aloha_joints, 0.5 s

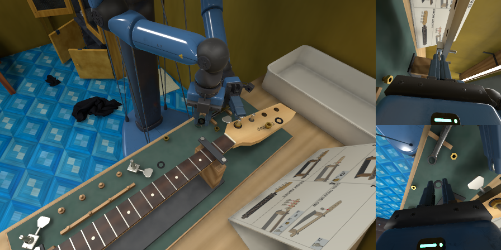R joints -14 1 96 0 -96 68, 430 -126 108, 0 0 -100, 80 60 0, 22. L joints -30 -3 60 -4 33 -86, 496 -30 124, 85 -53 0, 0 0 100, 4. Torso joints 830. Base. Camera 697 -456 605, -44 44 -78, 66 75 6
[-0.515, -0.061, 1.053, -0.072, 0.576, -1.508, 0.04, -0.250, 0.011, 1.676, -0.001, -1.683, 1.180, 0.23, 0.830, 0.000, 0.000, 0.000]

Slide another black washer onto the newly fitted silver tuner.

[-0.515, -0.062, 1.053, -0.073, 0.580, -1.508, 0.00, -0.303, 0.196, 1.735, 0.000, -1.932, 1.233, 0.00, 0.830, 0.000, 0.000, 0.000]
